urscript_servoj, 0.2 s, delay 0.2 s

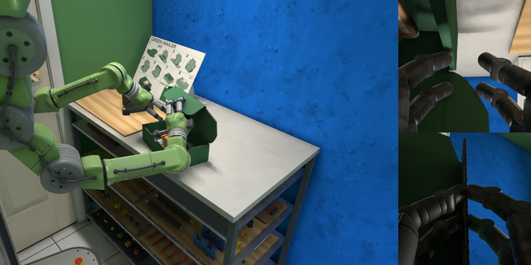R joints 7 -16 33 71 131 -80 -101, 542 -31 1017, 49 83 28, -50 0 87, 0, tips 19 -5 145, 18 8 146, -18 5 146, -18 -7 146. L joints -17 -34 54 93 10 -80 -49, 537 110 921, 71 0 -70, -1 100 -1, 25, tips 18 21 146, 18 -20 146, -18 -21 146, -18 21 147. Torso joints 716. Base. Camera 58 -890 1459, 49 72 -49, 85 -53 6
servoj([0.1198, -0.2742, 0.5742, 1.2426, 2.2923, -1.3999, -1.7685]) # right
rq_move(255) # right
set_thumb([0.019, -0.005, 0.145]) # right
set_index([0.018, 0.008, 0.146]) # right
set_middle([-0.018, 0.005, 0.146]) # right
set_ring([-0.018, -0.007, 0.146]) # right
servoj([-0.3046, -0.6018, 0.9370, 1.6150, 0.1685, -1.4042, -0.8513]) # left
rq_move(204) # left
set_thumb([0.018, 0.021, 0.146]) # left
set_index([0.018, -0.020, 0.146]) # left
set_middle([-0.018, -0.021, 0.146]) # left
set_ring([-0.018, 0.021, 0.147]) # left
set_torso([0.716])
set_base([0.000, 0.000, 0.0000])

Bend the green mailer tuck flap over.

servoj([0.1306, -0.5216, 0.9297, 1.4325, 1.7474, -1.3531, -0.7604]) # right
set_thumb([0.018, 0.016, 0.133]) # right
set_index([0.018, -0.027, 0.123]) # right
set_middle([-0.018, -0.027, 0.125]) # right
set_ring([-0.018, 0.026, 0.124]) # right
servoj([-0.3068, -0.5980, 0.9320, 1.6076, 0.1631, -1.4031, -0.8513]) # left
rq_move(198) # left
set_index([0.018, -0.024, 0.148]) # left
set_base([0.000, 0.000, -0.0001])
